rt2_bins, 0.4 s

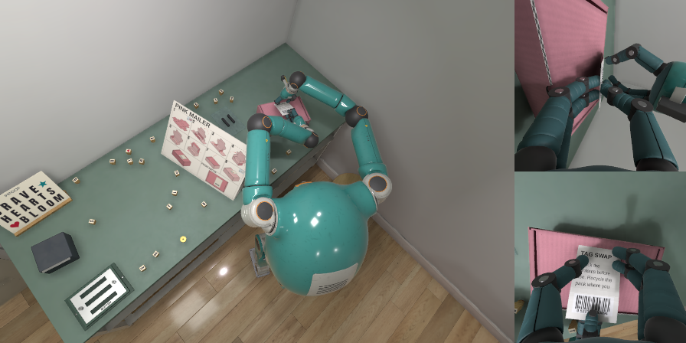R 670 -69 914, 25 1 -97, 29 -95 7, 34, tips 0 -26 146, 12 25 146, -12 25 147. L 584 -77 926, 90 6 -42, 42 7 91, 0, tips 0 7 145, 12 -6 147, -12 -6 147. Base. Camera -178 430 2133, 37 -21 -91, -24 -96 12

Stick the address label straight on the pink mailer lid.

0 127 128 114 128 128 128 186 128 128 128 128 128 128 128 128 128 127 128 124 126 128 128 255 128 128 128 128 128 128 128 128 128 128 128 128
